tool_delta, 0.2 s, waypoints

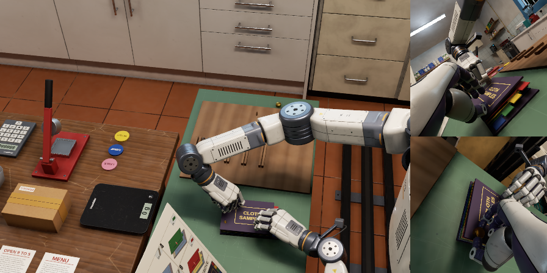R 17 1274 974, 0 100 0, 94 0 -35, 6, tips 17 32 106, 18 61 107, 6 45 63, -10 43 56, -22 41 51. L 127 1255 897, -56 69 45, 55 72 -42, 14, tips 15 -33 124, 21 -62 126, 4 -62 125, -12 -63 122, -28 -65 109. Base. Camera 1304, -3 71 71, 100 4 0

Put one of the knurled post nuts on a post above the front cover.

R500499503500500499494t500506498i502492496m500499501r500499500l501500501 L499509508498499500532t498532502i500500500m500500500r500499500 B500500500
